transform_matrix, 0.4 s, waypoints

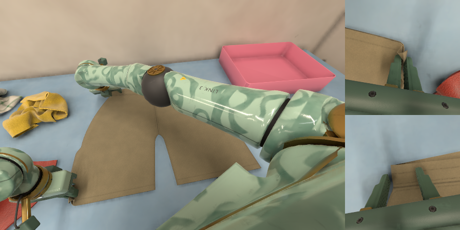R 733 -103 18, 46 -28 -84, -41 -91 8, 47. L 393 156 14, -2 -6 -100, 41 91 -6, 7. Base. Head -35 52. Camera 161 -42 485, 50 -35 -79, -57 -82 0
right matrix: 0.789 -0.411 0.457 0.733 -0.312 -0.908 -0.279 -0.103 0.529 0.078 -0.845 0.018; gripper: 0.047
left matrix: -0.913 0.408 -0.022 0.393 0.408 0.911 -0.061 0.156 -0.005 -0.064 -0.998 0.014; gripper: 0.007
base: 0.000 0.000 0.000
head: -0.609 0.909

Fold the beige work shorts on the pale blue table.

right matrix: 0.792 -0.417 0.446 0.731 -0.310 -0.904 -0.294 -0.112 0.525 0.094 -0.846 0.015; gripper: 0.036
left matrix: -0.912 0.409 -0.026 0.392 0.409 0.911 -0.056 0.157 0.001 -0.061 -0.998 0.011; gripper: 0.008
